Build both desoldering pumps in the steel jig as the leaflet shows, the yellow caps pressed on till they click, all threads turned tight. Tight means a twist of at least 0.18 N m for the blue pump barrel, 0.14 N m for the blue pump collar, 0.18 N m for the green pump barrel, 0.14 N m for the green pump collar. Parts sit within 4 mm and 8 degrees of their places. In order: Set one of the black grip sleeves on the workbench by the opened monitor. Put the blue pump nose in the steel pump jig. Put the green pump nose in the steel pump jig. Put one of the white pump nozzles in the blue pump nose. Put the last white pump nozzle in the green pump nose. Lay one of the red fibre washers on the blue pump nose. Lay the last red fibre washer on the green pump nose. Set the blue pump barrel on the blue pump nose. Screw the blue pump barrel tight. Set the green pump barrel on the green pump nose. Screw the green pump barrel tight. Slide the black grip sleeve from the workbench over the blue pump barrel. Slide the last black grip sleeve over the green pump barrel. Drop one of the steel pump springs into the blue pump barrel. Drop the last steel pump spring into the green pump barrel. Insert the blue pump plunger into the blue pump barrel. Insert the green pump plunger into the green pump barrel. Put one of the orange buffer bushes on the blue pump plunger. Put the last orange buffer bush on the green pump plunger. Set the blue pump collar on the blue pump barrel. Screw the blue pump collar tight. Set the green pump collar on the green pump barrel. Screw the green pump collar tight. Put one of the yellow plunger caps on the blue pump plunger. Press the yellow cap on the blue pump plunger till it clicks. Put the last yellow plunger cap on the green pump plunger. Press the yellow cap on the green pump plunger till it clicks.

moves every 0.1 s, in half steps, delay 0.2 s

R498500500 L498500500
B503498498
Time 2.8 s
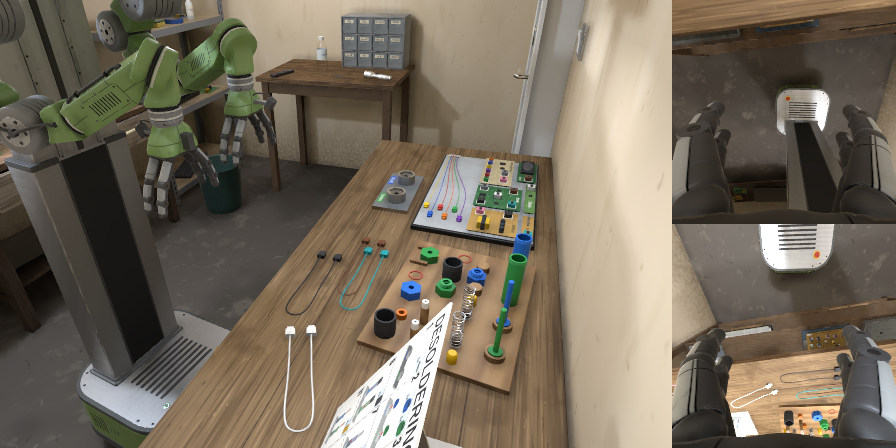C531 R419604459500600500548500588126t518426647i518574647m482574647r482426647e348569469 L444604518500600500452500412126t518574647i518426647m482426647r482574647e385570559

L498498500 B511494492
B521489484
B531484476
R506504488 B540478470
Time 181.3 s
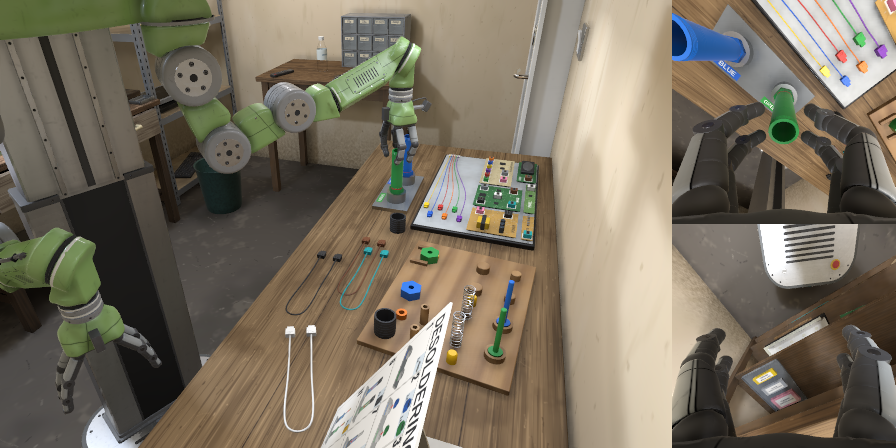C531 R396658388500600500578500562126t518426647i518574647m482574647r482426647e333617427 L539619538500600500545500411041t518529646i518471646m482471646r482528647e472576505

L498498501502400499500t500495500i500505500m500505500r500495500
L497498499500396500500i500503500m500503500r500495500e503506501
L497498499500394500500i500503499r500498499e501496502
L497498499500392500500t500493498i500511497m500511497r500490497e501498502
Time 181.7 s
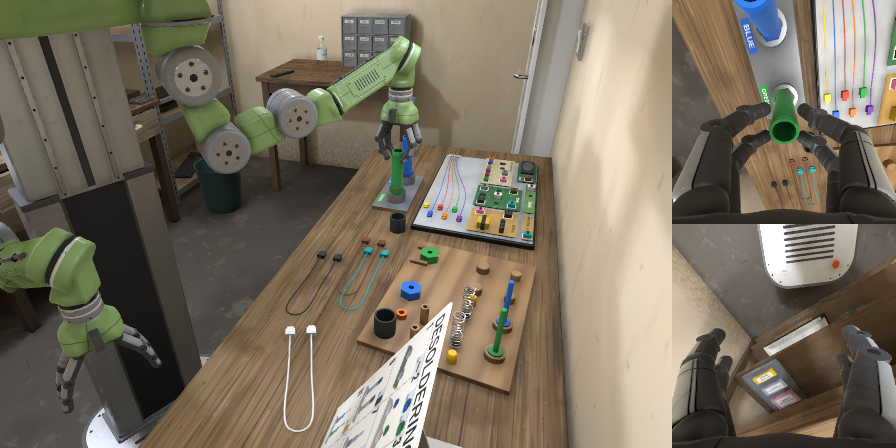C531 R396658388500600500578500562126t518426647i518574647m482574647r482426647e333617427 L539619538500600500592500461026t518521647i518479647m482478646r482522647e473579505

L497498499500392500500t500498499i500503499m500503499r500497499e501500502
L499498498500394500500t500493498i500509497m500509497r500490497e501498502
L499498498500394500500t500503501i500495502m500495502r500503502e501500502
L498498501500392500500i500495502m500495502e501500502
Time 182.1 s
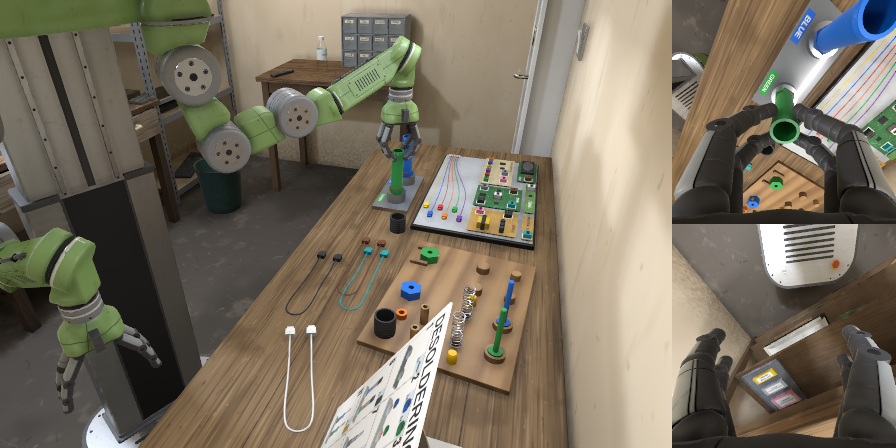C531 R396658388500600500578500562126t518426647i518574647m482574647r482426647e333617427 L539619538500600500592500539015t518516645i518485645m482485645r482516645e473578506

L498498501500392500500i500493503r500506503e500498500
L497498499500392500500i500497501r500503501e500498500
L497498499500392500500i500499500r500501500e500500500
L497498499500392500500e500502500
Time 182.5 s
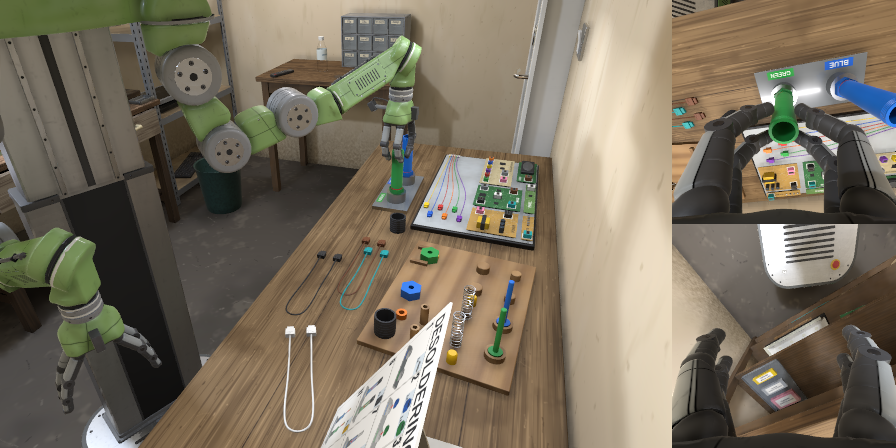C531 R396658388500600500578500562126t518426647i518574647m482574647r482426647e333617427 L539619538500600500536500593023t518519646i518480647m482481647r482520647e473578506

L497498499500394500500e500500500
L497498499500394500500e500500500
L498498501500392500500e500500500
L498498501500392500500e500500500
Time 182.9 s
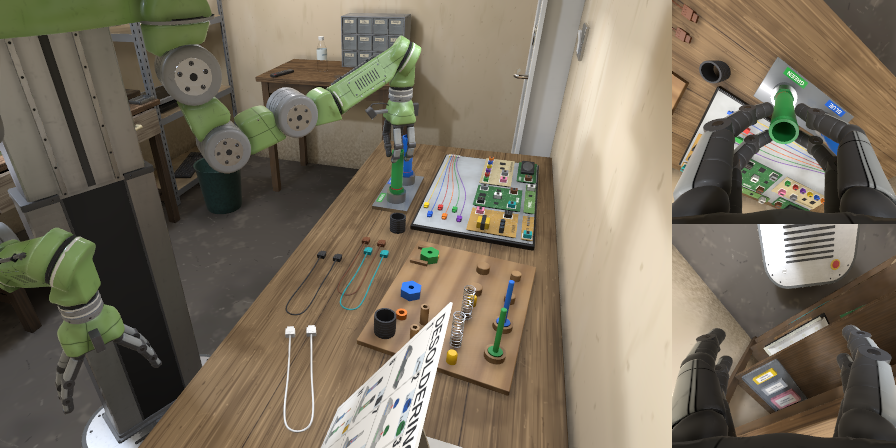C531 R396658388500600500578500562126t518426647i518574647m482574647r482426647e333617427 L539619538500600500458500591023t518519646i518480647m482480647r482520647e473578506

L497498499500392500500e500502500
L497498499500394500500e500502500
L497498499500394500500e500500500
L497498499500392500500e500498500
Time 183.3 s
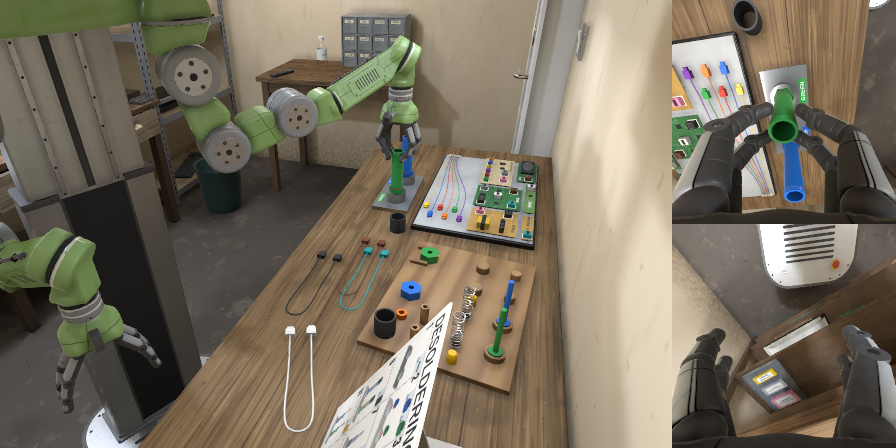C531 R396658388500600500578500562126t518426647i518574647m482574647r482426647e333617427 L539619538500600500406500533023t518519646i518480647m482480647r482520647e473578506

L497500499500392500500e500500500
L499498498500392500500e500502500
L499498498502392499500e500504500
L498498501502394499500
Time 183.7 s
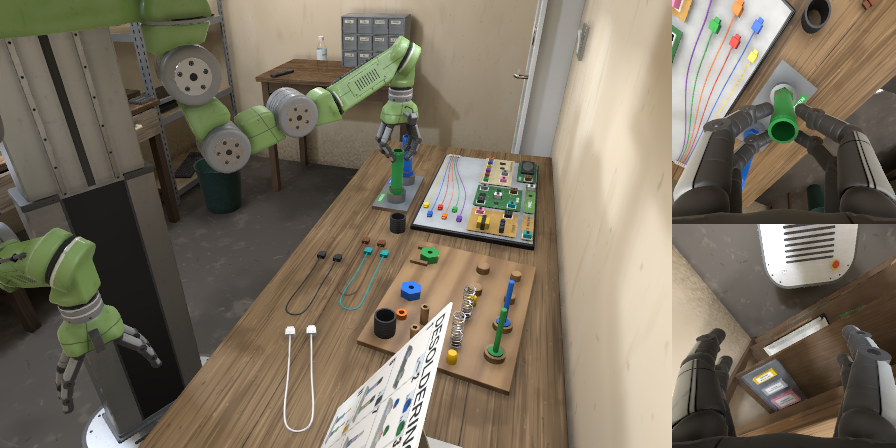C531 R396658388500600500578500562126t518426647i518574647m482574647r482426647e333617427 L539619538500600500411499455023t518519646i518480647m482480647r482520647e473578506

L497498499499396498500
L497498499499406498500
L497498499500424500500
L498498501500456500500
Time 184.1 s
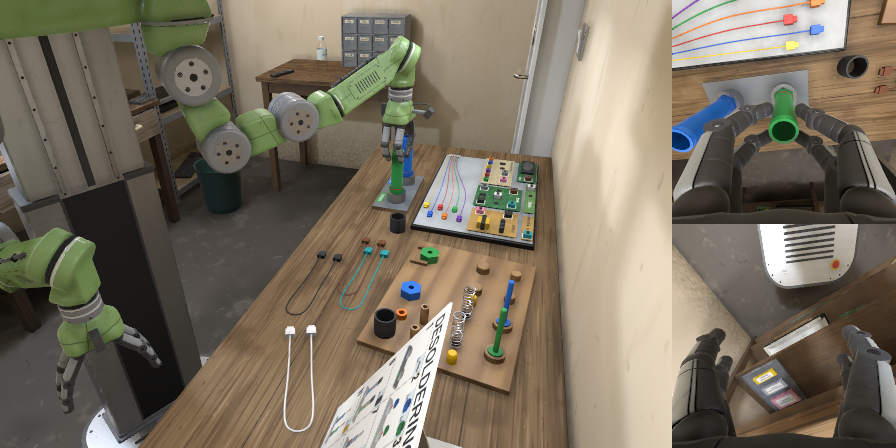C531 R396658388500600500578500562126t518426647i518574647m482574647r482426647e333617427 L539619538500600500466500406023t518519646i518480647m482480647r482520647e474582506

L497498499500484500500
L497498499
hold
Lt500498500i500503500m500503500r500497500
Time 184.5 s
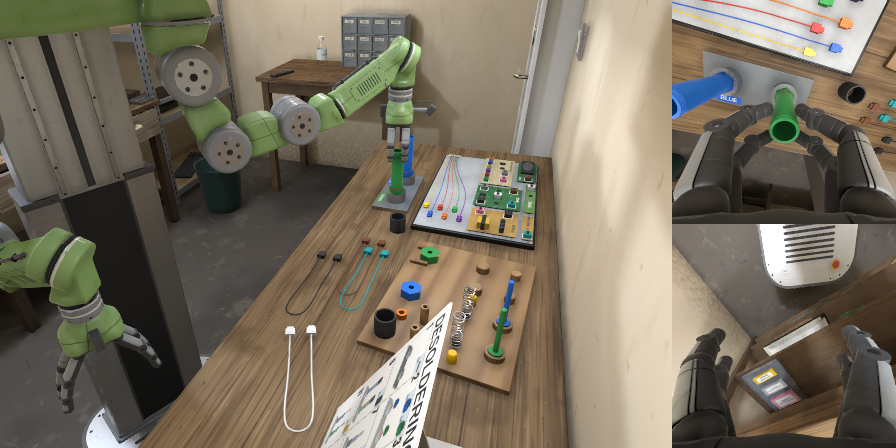C531 R396658388500600500578500562126t518426647i518574647m482574647r482426647e333617427 L539619538500600500486500401023t518519646i518480647m482480647r482520647e474583506

Lt500496500i500505500m500505500r500495500
Lt500496500m500505500r500495500
Lt500496500i500505500m500505500r500495500
Lt500496500i500505500m500504500r500496500
Lt500498500i500504499m500504499r500496499
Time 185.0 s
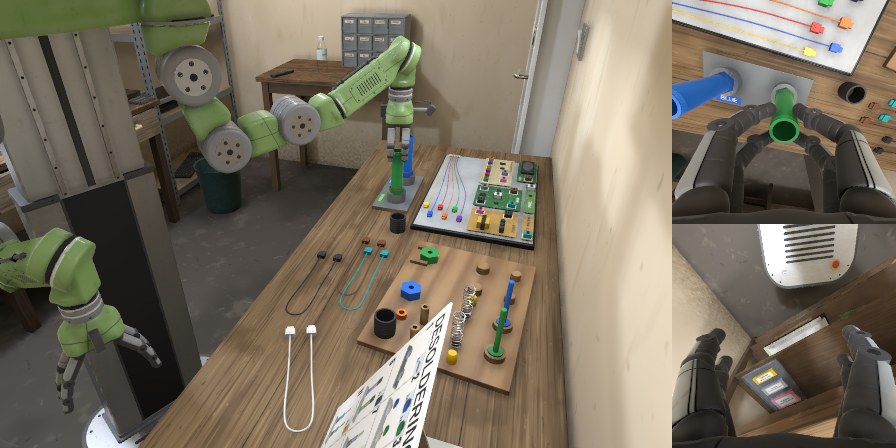C531 R396658388500600500578500562126t518426647i518574647m482574647r482426647e333617427 L539619538500600500485500401015t518515646i518484647m482485647r482515647e474583506

Lt500494498i500510496m500510496r500490496
Lt500489495i500516492m500516492r500484492
L497498499500506500500m500516493
L497500499500532500500m500513494
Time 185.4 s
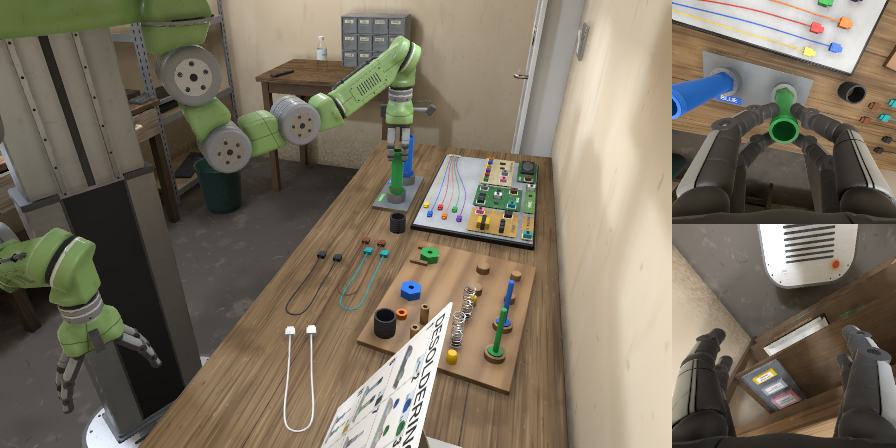C531 R396658388500600500578500562126t518426647i518574647m482574647r482426647e333617427 L539619538500600500485500401008t518513646i518489646m482489646r482511646e474583506

L497500499500560500500e494484497
L497500499500584500500
L497498499500600500500
L497498499500606500500i500514494m500513494r500486494
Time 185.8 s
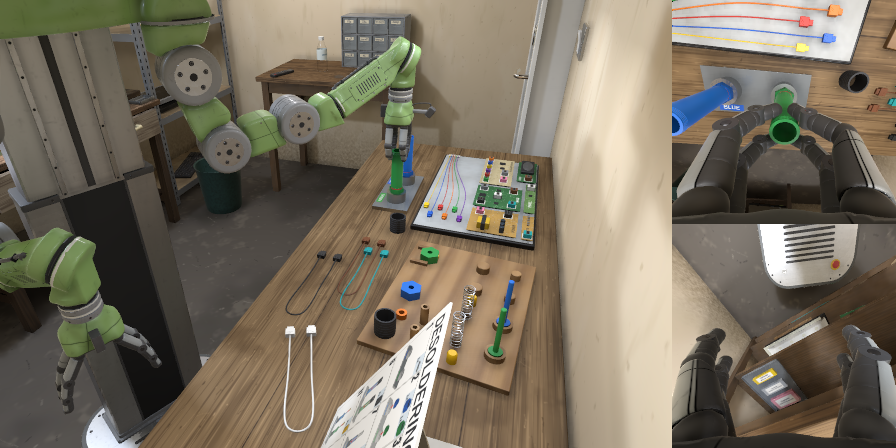C531 R396658389500600500578500562126t518426647i518574647m482574647r482426647e333616427 L539620538500600500456500410005t519511645i518490645m482491645r482510645e473580506

L500498500499608498500t500490495i500516492m500515492r500483492
L498498501499608498500t500488494i500518491m500518491r500481491
L497498499500608500500i500519490m500518491r500480490
L497498499502608499500e499494498
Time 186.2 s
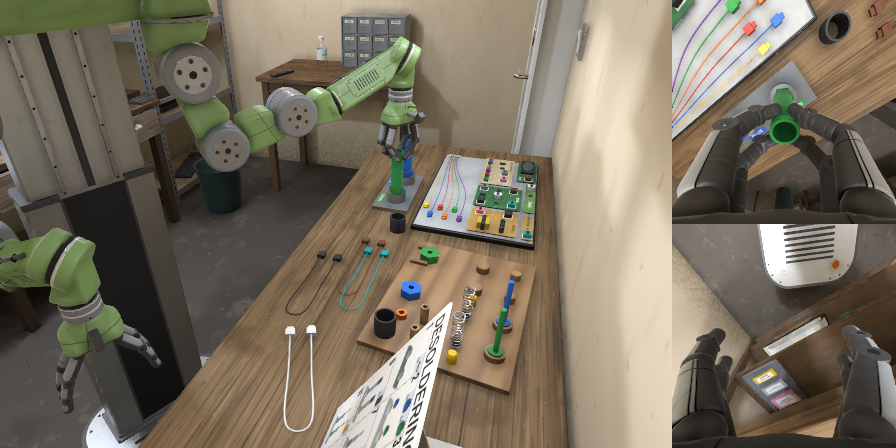C531 R396658388500600500578500562126t518426647i518574647m482574647r482426647e333617427 L539620538500600499405500468004t519510645i518490645m482492644r482510645e472577505

L497498499500608500500e500504500
L497498499500606500500t499489495
L497498499500606500500e501498502
L497498499500608500500e503502501
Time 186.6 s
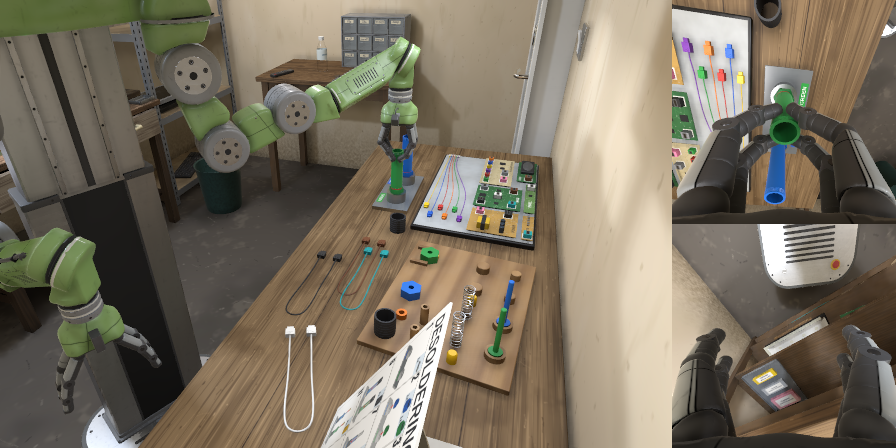C531 R396658388500600500578500562126t518426647i518574647m482574647r482426647e333617427 L539620538500600500416500555003t520509644i518490644m482492644r482510645e472576505

L497498499500608500500e503500501
L497498499500608500500e503498501
L497498499500608500500
L497498499500608500500e503498501
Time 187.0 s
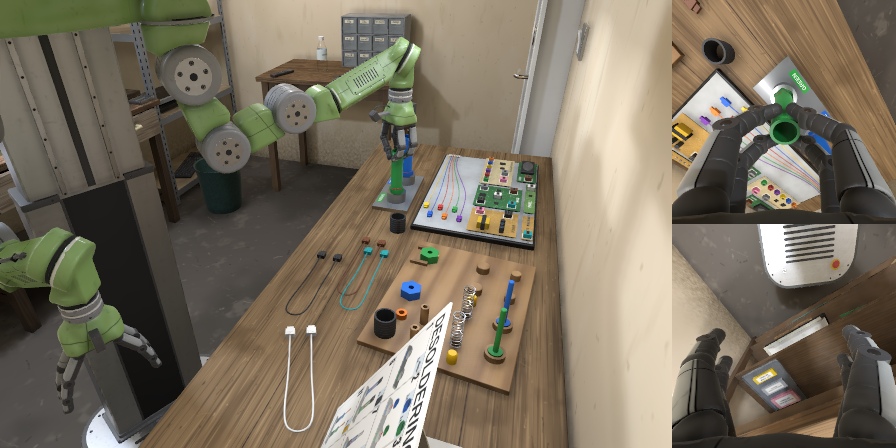C531 R396658388500600500578500562126t518426647i518574647m482574647r482426647e333617427 L539620538500600500481500598002t520509644i518490644m482492644r482510645e472576505

L497498499500608500500
L497498499500606500500e502498499
L497498499500606500500e503502501
L497498499502608499500e503502501
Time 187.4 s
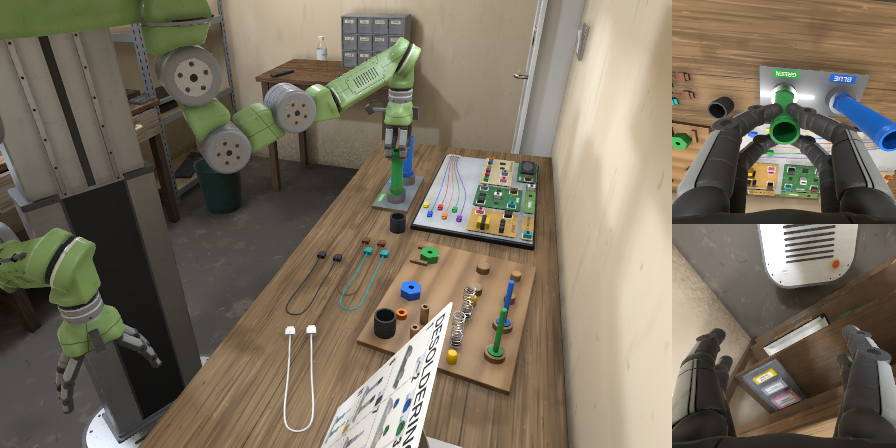C531 R396658388500600500578500562126t518426647i518574647m482574647r482426647e333617427 L539620538500600500557501582002t520509644i518490644m482492644r482510645e472575505

L497498499502608499500e502498499
L497498499500608500500e503498501
L498498501500608500500e503502501
L498498501500608500500e503502501
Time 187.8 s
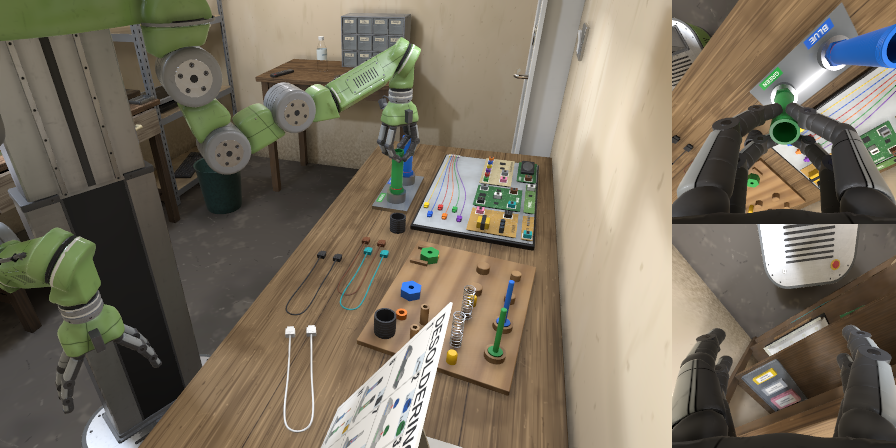C531 R396658388500600500578500562126t518426647i518574647m482574647r482426647e333617427 L539620538500600500597500526002t520509644i518490644m482492644r482510645e472575505

L497498499500608500500e500500500
L497498499502608499500e499500498
L497498499502606499500e500504500
Re499494498 L497498499500594500500
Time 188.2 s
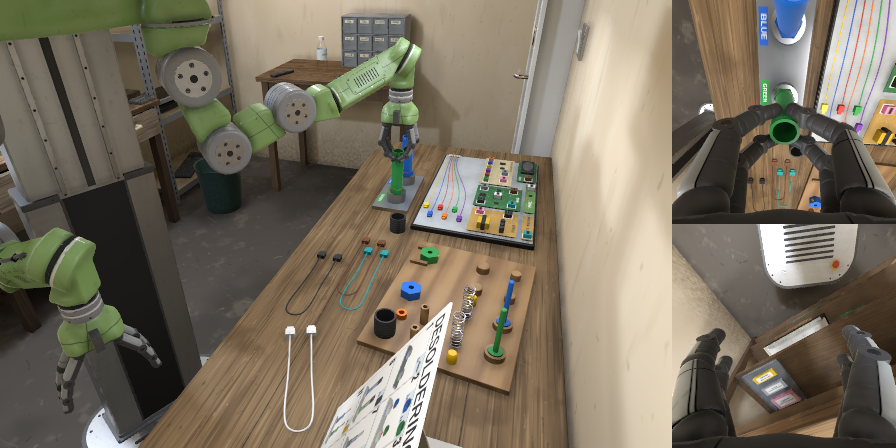C531 R396658389500600500578500562126t518426647i518574647m482574647r482426647e333617427 L539620538500600500586500448002t520509644i518490644m482492644r482510645e472575505

L497498499500576500500
L498498501500544500500
L497498499500516500500t499492496i500516493m500514493r500484492
Lt499495497i500512495m500511495r500487494
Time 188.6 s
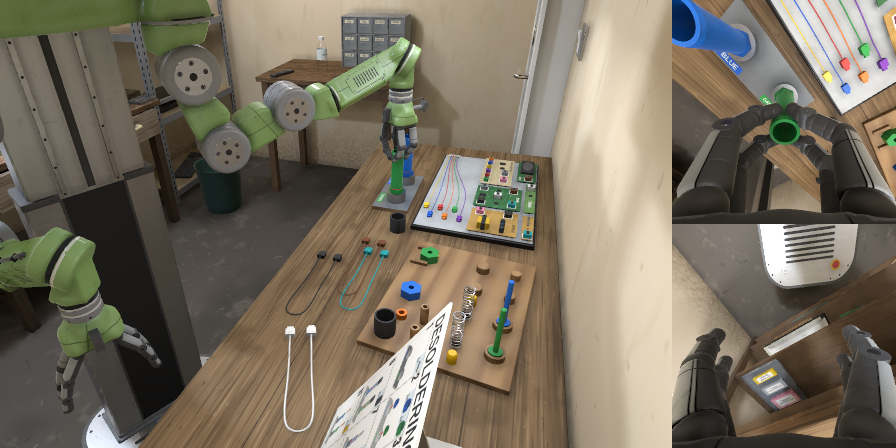C531 R396658388500600500578500562126t518426647i518574647m482574647r482426647e333617427 L539620538500600500539500408002t520509644i518490644m482492644r482510645e471574505

hold
Lm500511495
Lt499500499i500505497m500503498r500494497
Lt499511502i500491501m500490501r500508501
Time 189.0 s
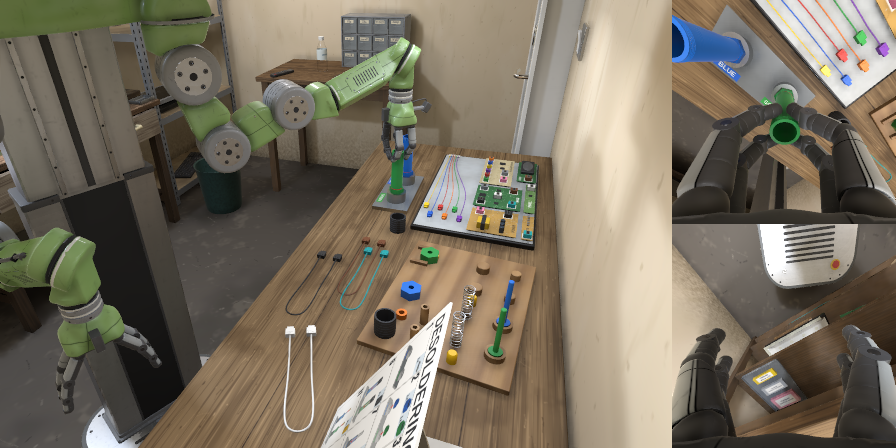C531 R396658388500600500578500562126t518426647i518574647m482574647r482426647e333617427 L539620538500600500536500407004t519510644i518490645m482492644r482510645e471573505

Lt499518502i500482502m500480502r500518501
Lt499518502i500480502m500479502r500519502
Li500485501m500484501
Lt500503500i500494500m500494500r500506500
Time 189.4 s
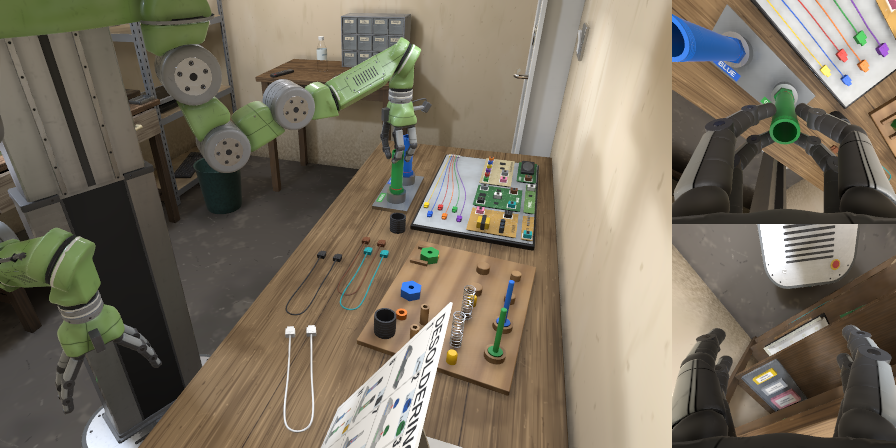C531 R396658388500600500578500562126t518426647i518574647m482574647r482426647e333617427 L539620538500600500536500407034t518526646i518476646m482476646r482524646e471573505

Li500499500m500499500r500501500
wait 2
L497496499500470500500t500495500i500505500m500505500r500495500
L498496501500436500500t500490500i500510500m500510500
L498496501500412500500t500496500i500505500m500506500r500495500
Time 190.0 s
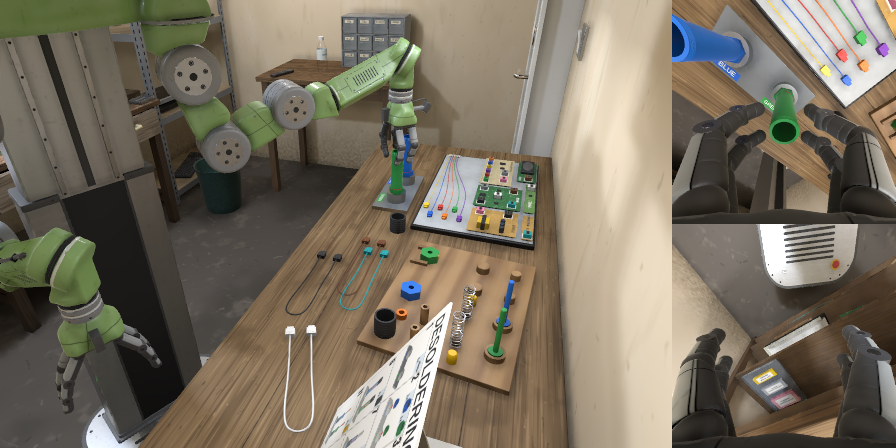C531 R396658388500600500578500562126t518426647i518574647m482574647r482426647e333617427 L539620538500600500538500408042t518529646i518471646m482471646r482529647e471574505

L499498498500400500500t500496500i500505500m500504500r500495500
L499498498502396499500t500498500i500503500m500503500r500495500
L497498499502394499500i500504499m500503499r500497499e503514501
L497498499500394500500t500492498i500511497m500512497r500489497e501504502
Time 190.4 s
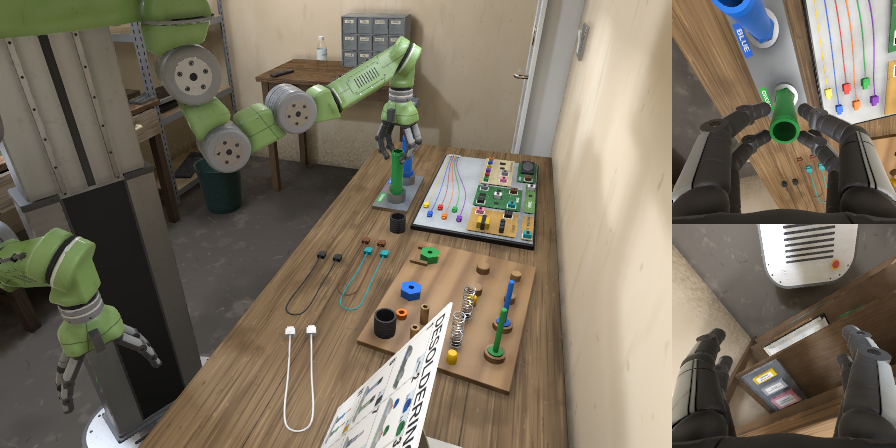C531 R396658388500600500578500562126t518426647i518574647m482574647r482426647e333617427 L539620538500600500592501460027t518521646i518479646m482478646r482522647e473578505

L497498499499394498500t500499500i500502500m500502500r500497500e501500502
L497498499500392500500t500494498i500509497m500509497r500490497e501498502
L497498499500392500500t500503501i500495502m500495502r500504502e501498502
L498498501500394500500e501500502
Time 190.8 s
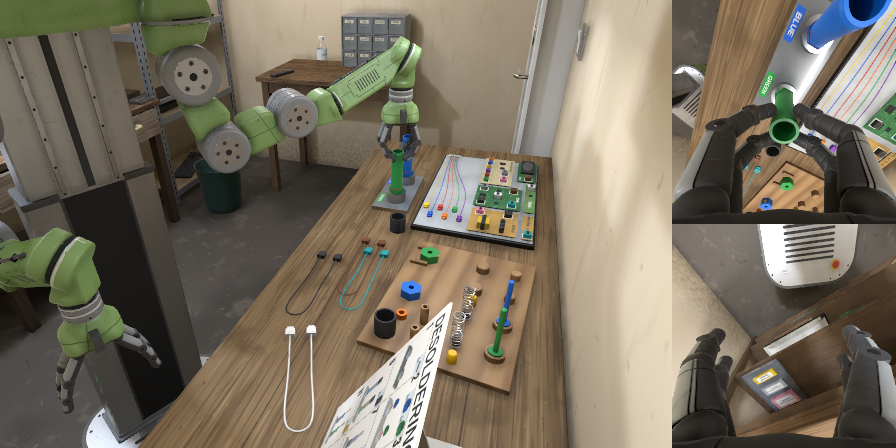C531 R396658388500600500578500562126t518426647i518574647m482574647r482426647e333617427 L539620538500600500596500528016t518517646i518485645m482485645r482516645e473578505

L498498501500394500500i500493502r500507502e501502502
L497498499500394500500i500497501r500503501e501500502
L497498499500392500500i500499500r500501500e500498500
L497498499500392500500e500498500
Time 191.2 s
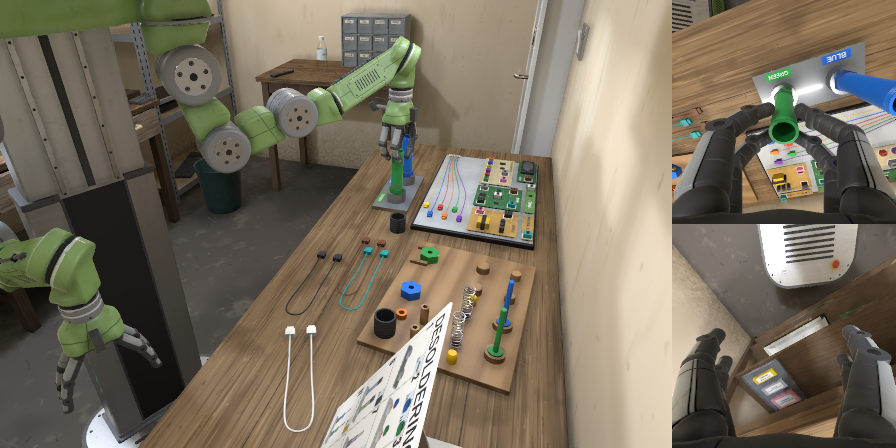C531 R396658388500600500578500562126t518426647i518574647m482574647r482426647e333617427 L539620538500600500547500588022t518519646i518481647m482481647r482519647e473579506

L497498499500394500500e501500502
L499498498500394500500e501502502
L500498500500394500500e501500502
L498498501500392500500e500500500
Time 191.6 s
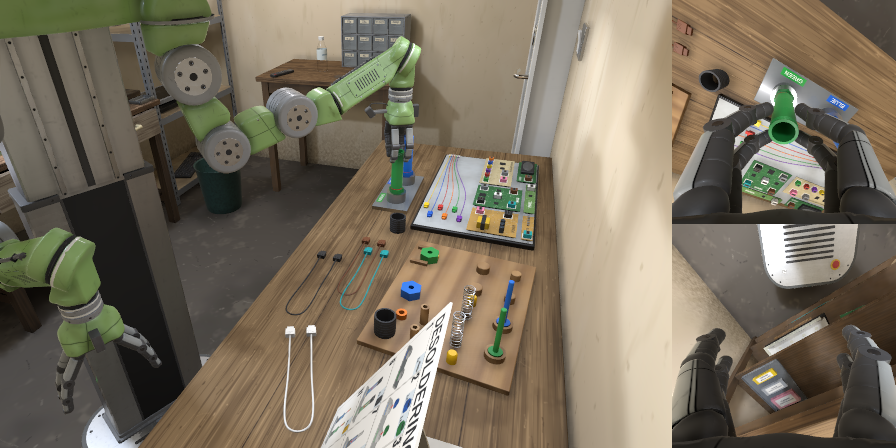C531 R396658388500600500578500562126t518426647i518574647m482574647r482426647e333617427 L539620538500600500469500595023t518519646i518480647m482480647r482520647e473579506

L497498499500392500500e498498501
L497498499500394500500e497500499
L497498499500394500500e500502500
L497500499500392500500e500502500
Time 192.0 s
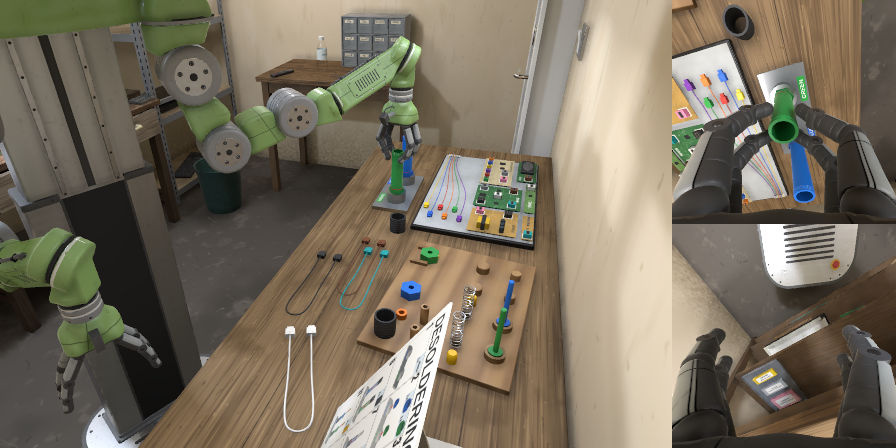C531 R396658388500600500578500562126t518426647i518574647m482574647r482426647e333617427 L539619538500600500407500536023t518519646i518480647m482480647r482520647e473578506

L497498499500392500500e500500500
L497498499500394500500e500502500
L497498499502396499500e500504500
L498498501502406499500
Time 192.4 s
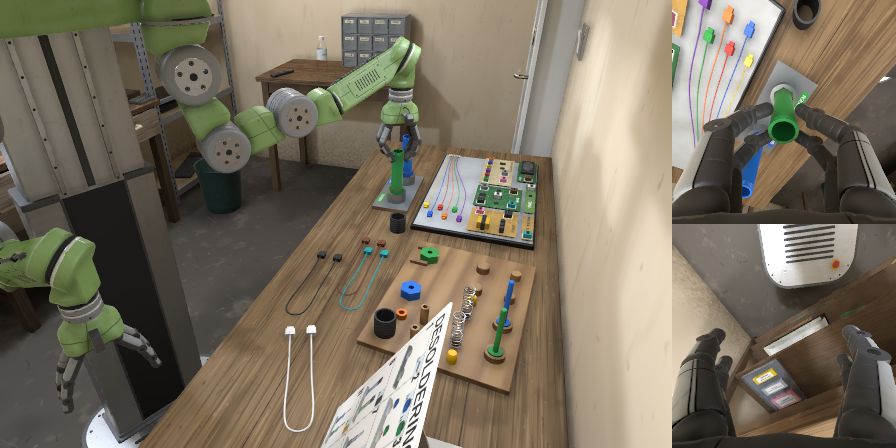C531 R396658388500600500578500562126t518426647i518574647m482574647r482426647e333617427 L539620538500600500409500458023t518519646i518480647m482480647r482520647e473579506

L497498499499424498500
L499498498499456498500
L497498499500484500500
hold
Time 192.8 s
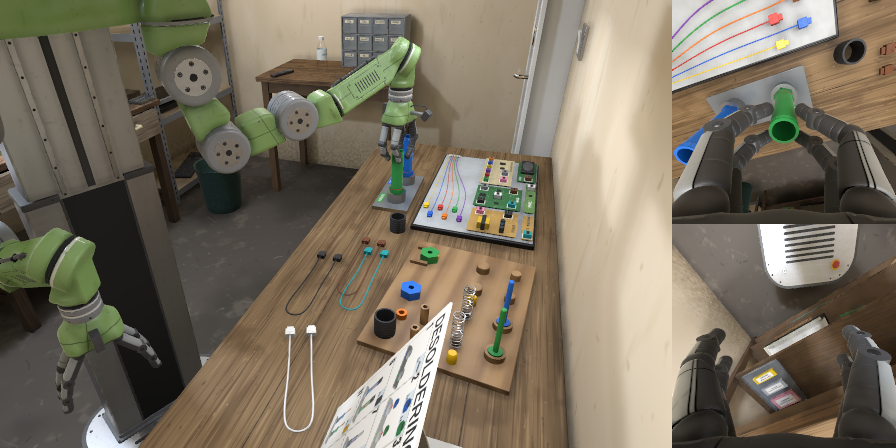C531 R396658388500600500578500562126t518426647i518574647m482574647r482426647e333617427 L539620538500600500443500418023t518519646i518480647m482480647r482520647e473581506

hold
Lt500498500i500503500m500503500r500497500
Lt500496500i500505500m500505500r500495500
Lt500496500m500505500r500495500
Lt500496500i500505500m500505500r500495500
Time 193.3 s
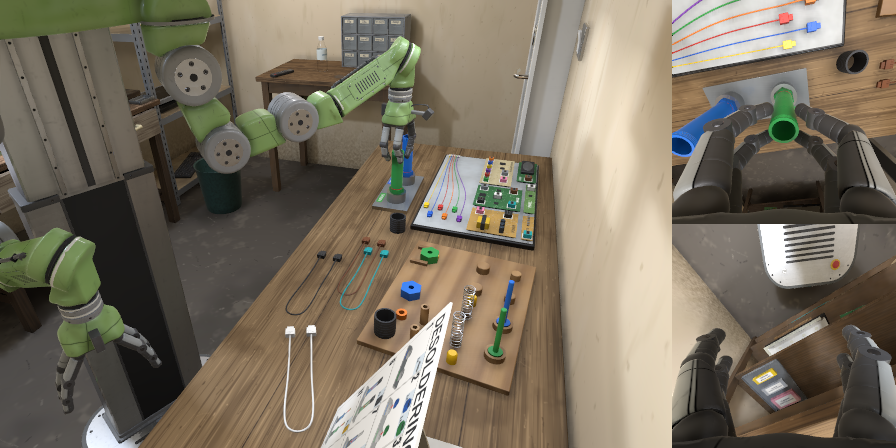C531 R396658388500600500578500562126t518426647i518574647m482574647r482426647e333617427 L539620538500600500446500416021t518518646i518481647m482482647r482519647e473581506

Lt500496500i500505500m500505500r500495500
Lt500496500i500505500m500505500r500495500
Lt500497499i500505498m500506498r500495498
Lt500488494i500518491m500518491r500483491
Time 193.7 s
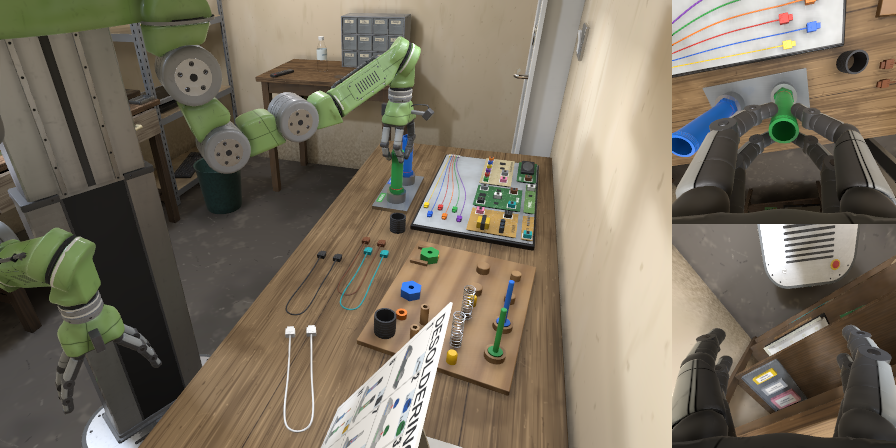C531 R396658388500600500578500562126t518426647i518574647m482574647r482426647e333617427 L539620538500600500446500416011t518514647i518487647m482487647r482512647e473581506

Lt500480489i500529483m500529483r500472483
Lt500483491i500525486m500525486r500475486
L499498498500504500500
L497500499500532500500
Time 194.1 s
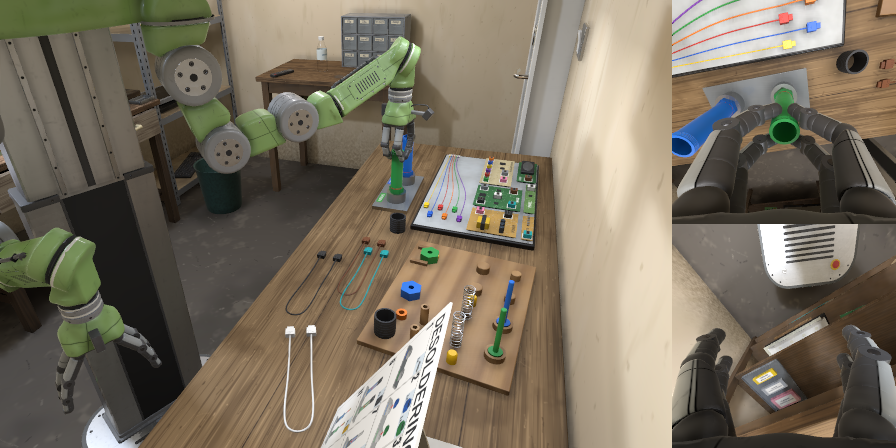C531 R396658388500600500578500562126t518426647i518574647m482574647r482426647e333617427 L539620538500600500446500416003t519510644i518491645m482492645r482509645e473581506

L497500499500564500500
L497500499500590500500t499485492i500525486m500524486r500474486e495478498
L497500499500604500500
L497498499500610500500t499482490i500528483m500527483r500471483
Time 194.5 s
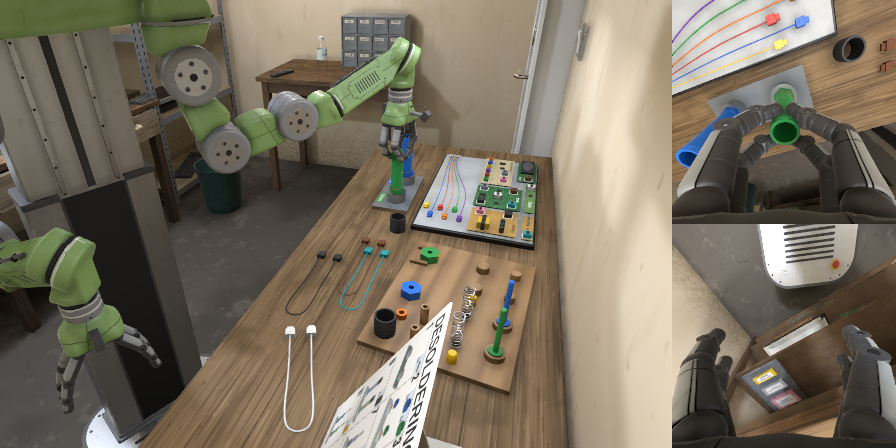C531 R396658388500600500578500562126t518426647i518574647m482574647r482426647e333617427 L539620538500600500422500438002t519509644i518491645m482493645r482509645e472579505

L497498499500612500500t499480488i500532480m500530480r500468479
L497498499500612500500t499479488i500533479m500532479r500466478e501496502
L497498499500610500500
L497498499500612500500e503500501
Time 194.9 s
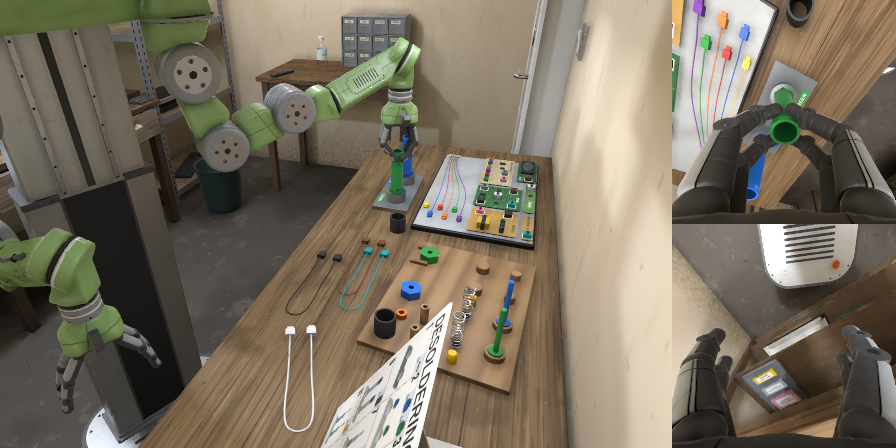C531 R396658388500600500578500562126t518426647i518574647m482574647r482426647e333616427 L539620538500600500403500525001t520508644i518491645m482493644r482509645e472576505

L497498499500612500500
L497498499501612502500e504498503
L497498499501608502500e505500502
L497498499500598500500e504500503
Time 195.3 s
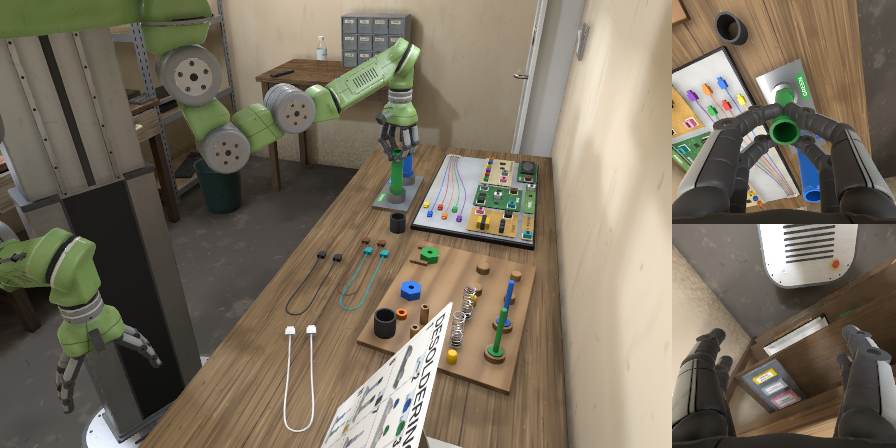C531 R396658388500600500578500562126t518426647i518574647m482574647r482426647e333617427 L539620538501600500444500583000t520507644i518491645m482493644r482509645e471575505

L497498499500588500500e504500503
L496500500501590502500
L498502501501598502500e503500501
Re500500500 L498504501500602500500e503508501
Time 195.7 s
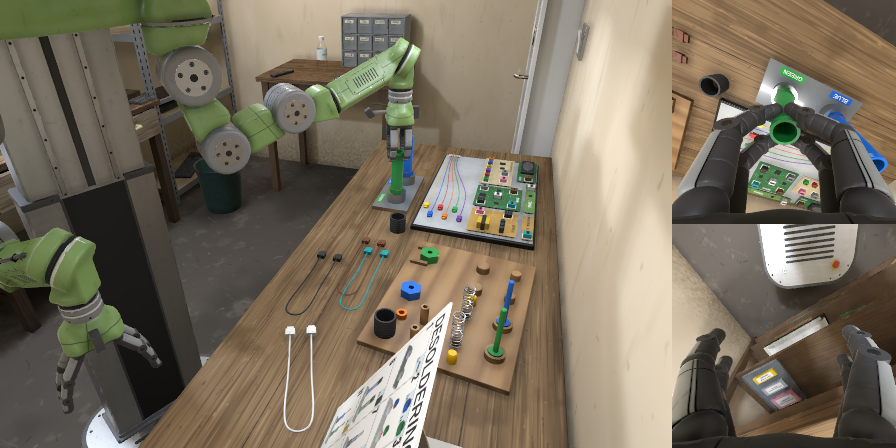C531 R396658388500600500578500562126t518426647i518574647m482574647r482426647e333617427 L539620538500600500512500599000t520507644i518491645m482493644r482509645e472575505

L496506500500602500500
Re500496500 L497508502501604502500e499504498
L498508501503596501500
L498508501500560500500
